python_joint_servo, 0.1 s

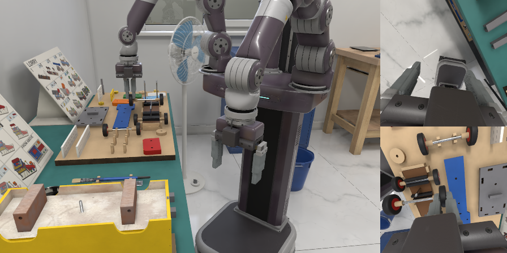R joints 37 10 33 103 1 32 -83, 337 -394 146, 2 0 -100, 70 -71 1, 13. L joints 0 40 13 83 0 44 0, 523 184 125, 0 0 -100, 0 -100 0, 94. Torso joints 707. Base. Camera 1049 458 483, -72 -57 -40, -62 79 1
right.servo_j([0.646, 0.176, 0.585, 1.802, 0.021, 0.563, -1.445])
right.gripper.move(0.013)
left.servo_j([-0.009, 0.702, 0.220, 1.455, 0.001, 0.767, 0.008])
left.gripper.move(0.094)
torso.move(0.707)
base.move(0.000, 0.000, 0.000)

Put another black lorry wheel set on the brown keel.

right.servo_j([0.711, 0.191, 0.638, 1.835, 0.008, 0.469, -1.499])
right.gripper.move(0.008)
left.servo_j([-0.009, 0.704, 0.219, 1.452, 0.000, 0.767, 0.009])
